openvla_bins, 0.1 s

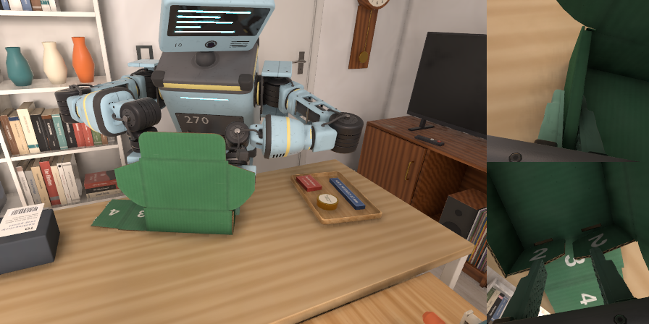R -245 75 798, -2 90 43, -12 42 -90, 48. L -26 129 801, -5 97 -25, -100 -4 3, 10. Base. Camera 494, 2 -90 -43

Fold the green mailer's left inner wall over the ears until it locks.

128 128 128 128 128 128 116 128 130 129 128 128 128 18 128 128 128
